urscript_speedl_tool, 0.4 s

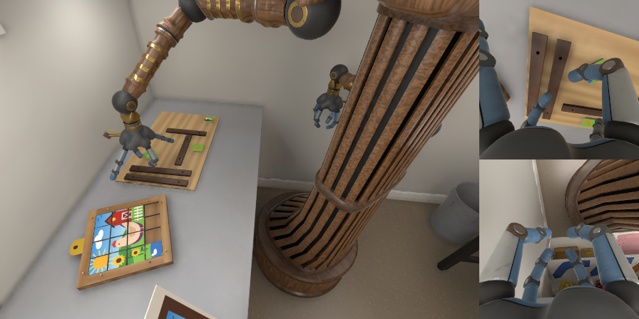R 477 762 1077, 0 100 0, -83 0 -55, 50, tips 0 -35 178, 35 0 179, 0 35 179, -35 0 179. L -390 721 723, 0 100 -1, -78 0 62, 52, tips 0 36 166, 146 0 158, 0 -36 166, -146 0 158. Base. Camera 785, 1 70 71, 100 -2 0

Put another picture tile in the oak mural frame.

speedl(in_tool([0.000, 0.000, 0.000, 0.00, 0.00, 0.00]), a=5) # right
rq_move(191) # right
set_thumb([0.000, 0.000, 0.000]) # right
set_index([0.000, 0.000, 0.000]) # right
set_middle([0.000, 0.000, 0.000]) # right
set_ring([0.000, 0.000, 0.000]) # right
speedl(in_tool([-0.132, 0.152, 0.049, -0.01, -0.01, 0.52]), a=5) # left
rq_move(187) # left
set_thumb([0.000, 0.000, 0.000]) # left
set_index([0.000, 0.000, 0.000]) # left
set_middle([0.000, 0.000, 0.000]) # left
set_ring([0.000, 0.000, 0.000]) # left
set_base([0.000, 0.000, 0.000])
